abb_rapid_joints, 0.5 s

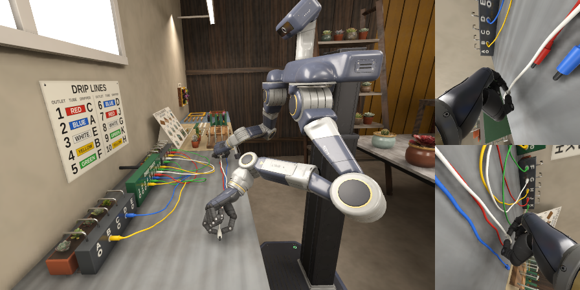R joints 87 37 -130 121 -25 -95 33, 367 -286 25, 0 -65 -76, 100 0 0, 2, tips 18 36 106, 19 60 107, 6 45 63, -10 43 55, -22 42 50. L joints 91 52 -128 121 -15 -86 38, 371 354 25, -2 66 -75, -100 -2 0, 2, tips 18 -35 106, 18 -59 108, 6 -45 63, -10 -43 56, -22 -42 51. Torso joints 561. Base. Camera 351 846 458, 3 -95 -30, -100 -2 -4
T_ROB_R: MoveAbsJ [87.1,37.1,-129.8,121.1,-25.3,-94.7,32.5], vmax, fine, tool0;
T_ROB_R: g_MoveTo 1.8;
T_ROB_R: Set_thumb [17.5,35.6,105.7];
T_ROB_R: Set_index [18.7,59.5,107.4];
T_ROB_R: Set_middle [6.2,45.3,62.7];
T_ROB_R: Set_ring [-9.7,43.3,55.4];
T_ROB_R: Set_little [-22.0,42.1,50.4];
T_ROB_L: MoveAbsJ [90.8,51.7,-127.9,120.9,-14.8,-85.9,38.4], vmax, fine, tool0;
T_ROB_L: g_MoveTo 1.8;
T_ROB_L: Set_thumb [17.5,-34.8,106.3];
T_ROB_L: Set_index [18.4,-58.5,107.9];
T_ROB_L: Set_middle [6.2,-44.8,62.8];
T_ROB_L: Set_ring [-10.4,-42.6,55.8];
T_ROB_L: Set_little [-22.0,-41.6,51.0];
Set_torso [560.7];
Set_base [0.0,0.0,0.0];

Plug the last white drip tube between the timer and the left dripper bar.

T_ROB_R: MoveAbsJ [79.7,34.2,-118.4,119.9,-22.8,-94.2,23.6], vmax, fine, tool0;
T_ROB_R: g_MoveTo 0.0;
T_ROB_R: Set_thumb [18.5,43.6,102.7];
T_ROB_R: Set_index [19.7,50.5,102.4];
T_ROB_R: Set_middle [6.2,45.4,62.7];
T_ROB_R: Set_ring [-10.7,43.3,56.4];
T_ROB_R: Set_little [-21.4,41.3,51.0];
T_ROB_L: MoveAbsJ [85.9,52.7,-120.4,120.3,-7.8,-85.6,31.3], vmax, fine, tool0;
T_ROB_L: g_MoveTo 0.0;
T_ROB_L: Set_thumb [18.5,-43.8,101.3];
T_ROB_L: Set_index [20.4,-49.5,102.9];
T_ROB_L: Set_middle [6.2,-44.5,63.3];
T_ROB_L: Set_ring [-10.7,-42.5,56.1];
T_ROB_L: Set_little [-21.2,-40.8,51.9];
Set_base [-0.1,0.0,0.0];
